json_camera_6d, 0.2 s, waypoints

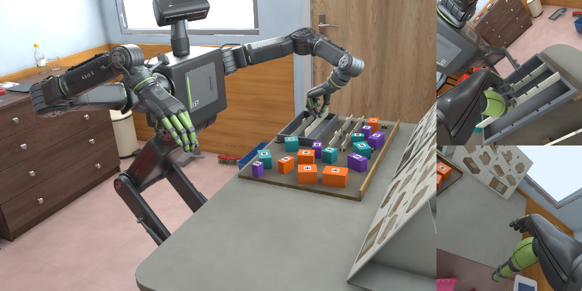R -104 -15 1050, 10 91 41, 79 18 -58, 96, tips 15 -12 123, 21 106 124, 4 106 125, -13 107 122, -28 104 102. L 364 -115 1576, 2 90 42, 84 21 -50, 0, tips 15 -40 124, 24 -54 125, 6 -53 125, -10 -42 56, -22 -41 51. Camera 658, -10 -91 -41
{"right": {"position": [-0.104, -0.015, 1.050], "rotation": [0.600, -0.384, 0.701, 0.794, 0.179, -0.581], "gripper": 0.096, "thumb": [0.015, -0.012, 0.123], "index": [0.021, 0.106, 0.124], "middle": [0.004, 0.106, 0.125], "ring": [-0.013, 0.107, 0.122], "little": [-0.028, 0.104, 0.102]}, "left": {"position": [0.364, -0.115, 1.576], "rotation": [0.540, -0.370, 0.756, 0.841, 0.211, -0.498], "gripper": 0.000, "thumb": [0.015, -0.040, 0.124], "index": [0.024, -0.054, 0.125], "middle": [0.006, -0.053, 0.125], "ring": [-0.010, -0.042, 0.056], "little": [-0.022, -0.041, 0.051]}}

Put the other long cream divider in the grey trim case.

{"right": {"position": [-0.104, -0.015, 1.051], "rotation": [0.600, -0.384, 0.702, 0.794, 0.178, -0.581], "gripper": 0.096, "thumb": [0.015, -0.012, 0.123], "index": [0.021, 0.106, 0.124], "middle": [0.004, 0.106, 0.125], "ring": [-0.013, 0.107, 0.122], "little": [-0.028, 0.104, 0.102]}, "left": {"position": [0.364, -0.113, 1.577], "rotation": [0.539, -0.370, 0.756, 0.842, 0.210, -0.498], "gripper": 0.000, "thumb": [0.016, -0.050, 0.121], "index": [0.023, -0.050, 0.124], "middle": [0.006, -0.048, 0.123], "ring": [-0.010, -0.042, 0.056], "little": [-0.021, -0.041, 0.051]}}
